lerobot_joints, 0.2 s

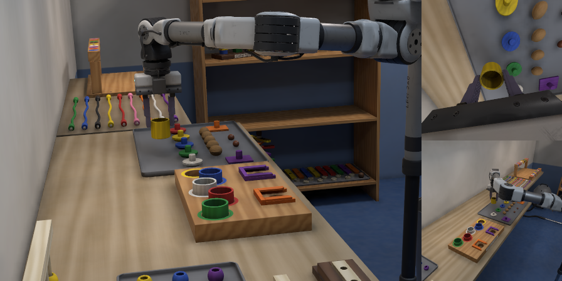R joints -30 98 92 86 82 88 34, 799 -133 91, 1 0 -100, -100 0 -1, 47. Torso joints 670. Base. Camera 920 1574 481, -14 -96 -25, -99 16 -5
{"j1.pos": -29.7, "j2.pos": 98.3, "j3.pos": 92.3, "j4.pos": 86.2, "j5.pos": 82.3, "j6.pos": 88.2, "j7.pos": 33.6, "grip.pos": 43, "t1.pos": 669.8, "forward.pos": 0.0, "left.pos": 0.0, "turn_left.pos": 0.0}

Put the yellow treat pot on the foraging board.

{"j1.pos": -37.1, "j2.pos": 98.9, "j3.pos": 91.5, "j4.pos": 90.7, "j5.pos": 81.6, "j6.pos": 88.5, "j7.pos": 36.5, "grip.pos": 34, "t1.pos": 669.8, "forward.pos": -0.1, "left.pos": 0.1, "turn_left.pos": 0.0}
